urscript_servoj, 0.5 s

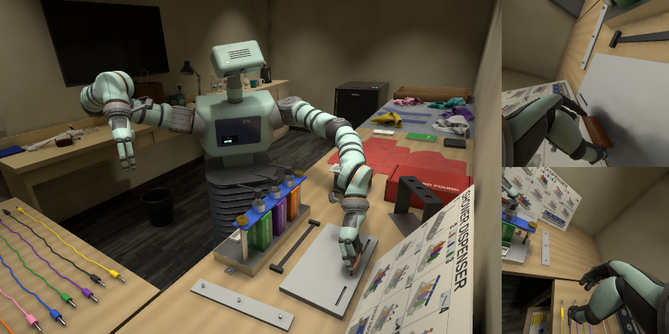R joints 121 92 -83 99 119 -84 55, 574 -327 280, 0 0 -100, 100 9 0, 36, tips 13 15 104, 20 63 106, 5 64 105. L joints 95 40 -78 43 105 -49 -16, 782 191 42, 24 23 -94, -70 71 0, 37, tips 13 -5 105, 13 -72 105, 5 -37 54. Torso joints 147. Base. Camera 1297 -126 544, -91 13 -40, 17 98 -6
servoj([2.1089, 1.6074, -1.4469, 1.7348, 2.0691, -1.4582, 0.9647]) # right
rq_move(140) # right
set_thumb([0.013, 0.015, 0.104]) # right
set_index([0.020, 0.063, 0.106]) # right
set_middle([0.005, 0.064, 0.105]) # right
servoj([1.6646, 0.6983, -1.3622, 0.7492, 1.8305, -0.8468, -0.2758]) # left
rq_move(138) # left
set_thumb([0.013, -0.005, 0.105]) # left
set_index([0.013, -0.072, 0.105]) # left
set_middle([0.005, -0.037, 0.054]) # left
set_torso([0.147])
set_base([0.000, 0.000, 0.0000])

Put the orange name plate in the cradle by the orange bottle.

servoj([2.1066, 1.6074, -1.4477, 1.7356, 2.0674, -1.4554, 0.9641]) # right
set_index([0.020, 0.063, 0.105]) # right
servoj([1.8007, 0.7493, -1.3227, 0.7650, 1.9074, -1.0396, -0.2156]) # left
rq_move(185) # left
set_thumb([0.013, -0.020, 0.104]) # left
set_index([0.014, -0.056, 0.104]) # left
set_middle([0.005, -0.038, 0.053]) # left
set_base([0.000, 0.000, 0.0001])
